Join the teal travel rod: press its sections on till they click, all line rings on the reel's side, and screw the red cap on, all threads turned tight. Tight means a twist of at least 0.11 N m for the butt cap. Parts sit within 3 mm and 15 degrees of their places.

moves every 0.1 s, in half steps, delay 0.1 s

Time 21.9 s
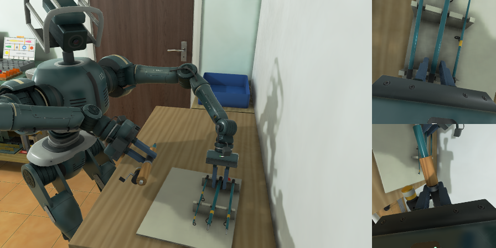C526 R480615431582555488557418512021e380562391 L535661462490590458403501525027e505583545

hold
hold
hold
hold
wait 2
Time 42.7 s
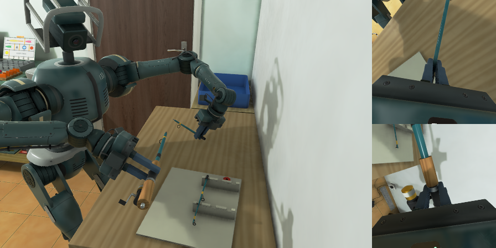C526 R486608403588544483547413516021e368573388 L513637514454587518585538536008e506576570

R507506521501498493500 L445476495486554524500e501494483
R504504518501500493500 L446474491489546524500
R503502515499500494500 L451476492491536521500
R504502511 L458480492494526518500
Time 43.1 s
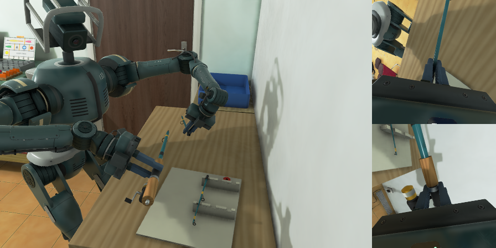C526 R488609407590540484542411515021e370575387 L500631512448580529583556494008e506575567

R502500507498500499500 L468486492496514515500
L475490493497506510500
L487494494499502504500
hold
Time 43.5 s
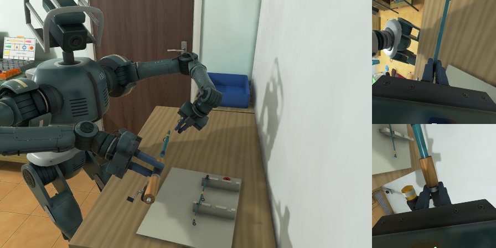C526 R488610408591539484542410516021e370575387 L495629511444577531577562487008e506576565

R500500500 L500500500
hold
hold
L496500505
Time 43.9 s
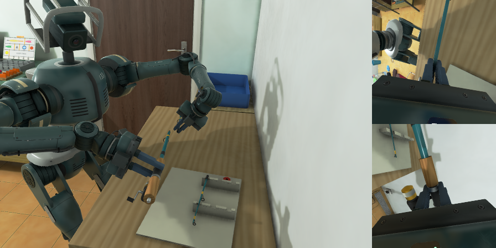C526 R488610408591539484542410516021e371576387 L494629511444576532577562487008e506576565

L491502511
L485504519
L481504524
L476504517
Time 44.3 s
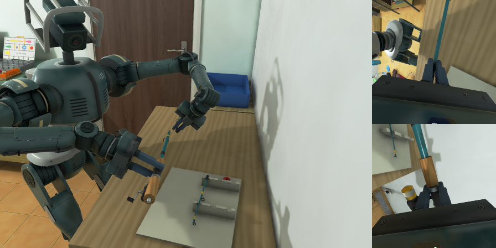C526 R488610408591539484542410516021e371576387 L491629514444577532577562487008e506576569

L474506510
L472506503
L473504499
L478502495
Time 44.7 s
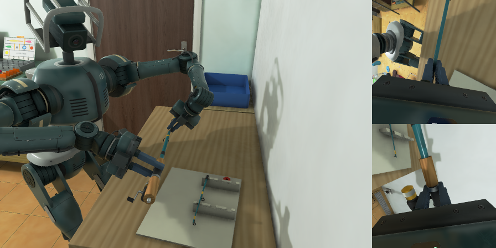C526 R488610408591539484542410516021e371576387 L486631516444577532577562487008e506576571

L485502496
hold
hold
L499500502
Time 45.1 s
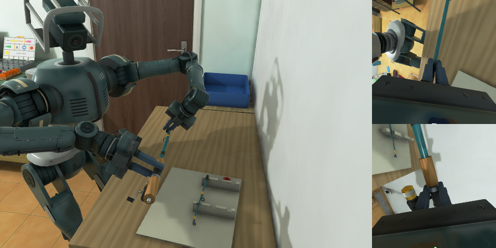C526 R488610408591539484542410516021e371576387 L484631515444576532577562487008e506576571

hold
L500500500
L504500498
L507498498
L508496496
L507494495
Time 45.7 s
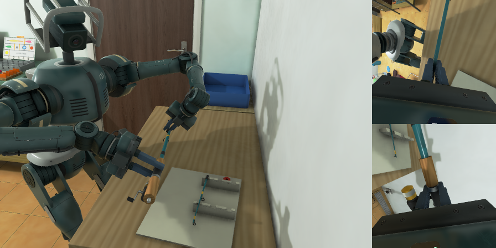C526 R488610408591539484542410516021e371576387 L485630515444576531577562487008e506576570

L505494494
L505494494
L505494494
L505494494
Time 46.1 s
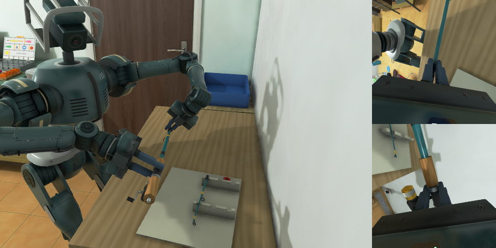C526 R488610408591539484542410516021e371576387 L486629513444576532577562487008e506576569

L506494492
L506494492
L502496491
L498500493
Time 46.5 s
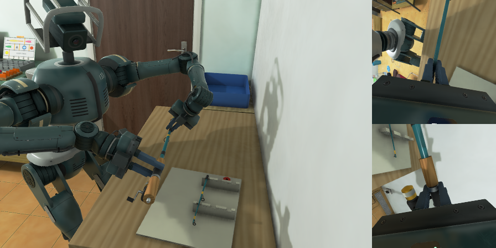C526 R488610408591539483541410515021e371576387 L487628512444576532577562487008e506576567

L496502492e499494492
R500498500498498499500e499494502 L495500491
L497498490
L499500492
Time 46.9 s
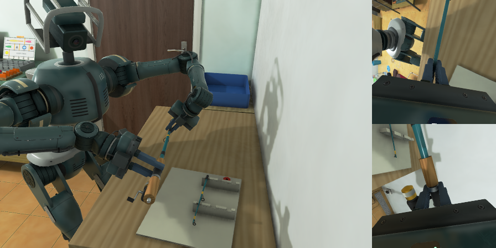C526 R488610408591539484541410516021e370575387 L486628510444576532577562487008e506575565

R499500502 L499500492
L499498492
L499498492
L499498492
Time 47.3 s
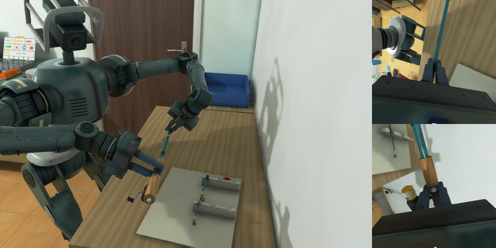C526 R488610408591539484541410516021e370575387 L486628508444576532577562487008e506575563

L499498489
L500498487
R499498502 L500500500500500500500
hold
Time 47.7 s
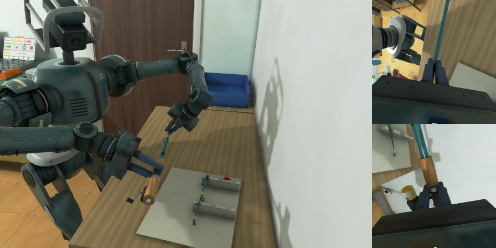C526 R488610407591539484541410516021e370575387 L486628507444576532577562488008e506575562

L500498503
hold
hold
L500500500
L500500500497500500500
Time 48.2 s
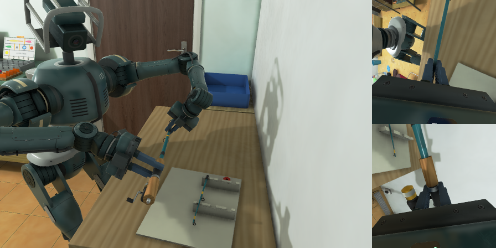C526 R488610408591539484541410516021e370575387 L486628507444576532577562488008e506575563

R499500504 L501500496
R500500510 L500498490
R500502516 L498496486
R501502521 L498494480
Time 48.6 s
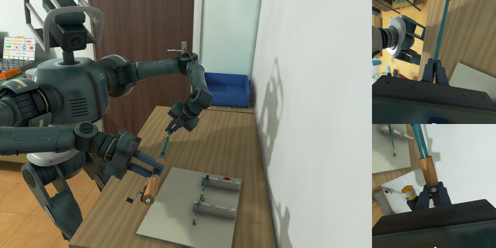C526 R488610407591539483541410516021e370575387 L486628507444576533577562487008e506575562

R500504528 L497494478
R500504536 L498492473
R502506540 L498490470
R502506545 L498490470
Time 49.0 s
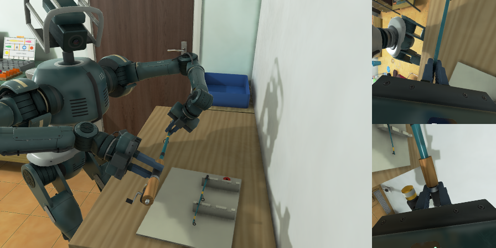C526 R488610406590538480541410516021e371575387 L487628506444576533577562487008e506575561

L497490472
hold
R502502542 L496490479
R503502535 L497492488
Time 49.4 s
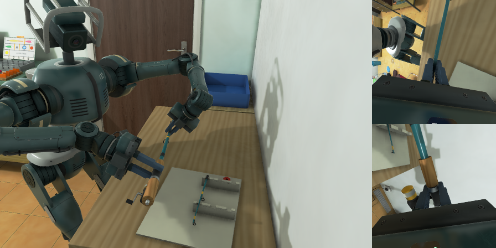C526 R488610406590538479542410516021e371575387 L486628506444576533577562487008e506575561

R502500527 L498494493
R499500517 L500496497
R500500513 L500496497
hold
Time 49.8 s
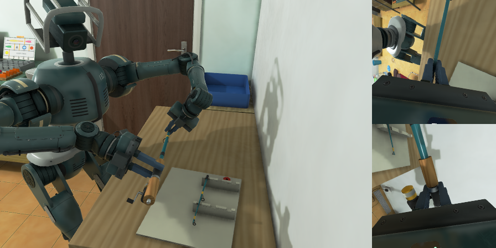C526 R488610407590538481541410516021e371575387 L486628507444577532577562486008e506575563

hold
hold
L501498496500498500532
hold
hold
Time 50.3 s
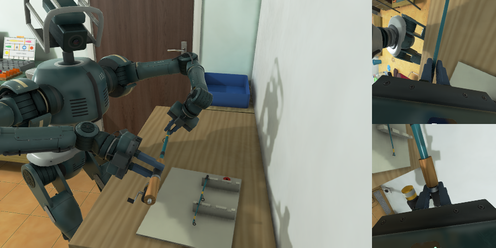C526 R488610408591538483541410516021e371575387 L486628506444577531577562487020e506575562

hold
hold
hold
L503498500
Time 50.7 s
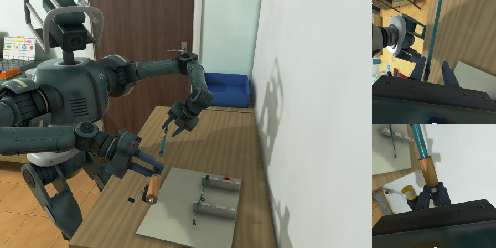C526 R488610409591539484541410516021e370575387 L486628506444576531577562487040e506575562

L507492498
L512484494500500500490
L517474491
R498498499 L526466487501496498500
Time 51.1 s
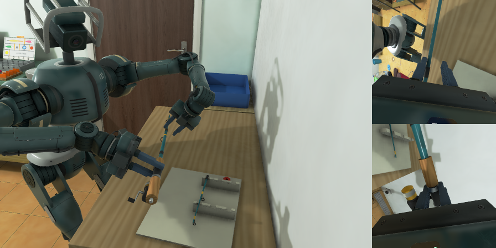C526 R488610408591539484541410516021e371575387 L489624505444576531577562487030e506574561

R497498498 L534464483502488494500
R496494489499502502500 L538466481504478488500
R493490479500502503500 L540470481507468485500
R489484469499502504500 L541478484509458482500e493472499
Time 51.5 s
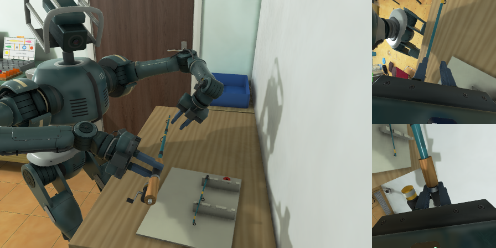C526 R487609406590540483542411516021e369575387 L497617501445580525583556502030e505570559

R485478455499502504500 L540490485513448477500
R481474444499502507500e467480507 L538496487517440475500
R477472436498504509500 L536502487519438476500
R478468431498504509500e468496505 L536508487523438477500
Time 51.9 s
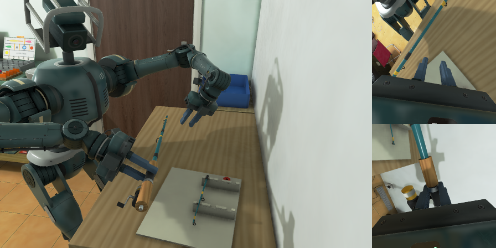C526 R483603392587545481548414516021e362571388 L506616497452587511579537550030e503565560

R476468430500504510500e472504503 L531512489526438480500
R478468431500504510500e479498504 L530514488526438483500
R478470437498504509500e485496503 L527518488526438487500
R481474444498502506500e488498503 L526522487525436491500
